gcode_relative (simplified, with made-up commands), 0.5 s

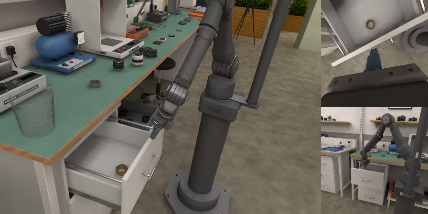R 154 514 824, 32 5 -95, -9 -99 -8, 0. Camera -187 1242 1424, 35 -79 -50, -89 -45 9

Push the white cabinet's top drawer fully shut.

G91 G1 X-28.8 Y-8.4 Z-78.8 A-4.0 B-12.3 C10.2 S0.0
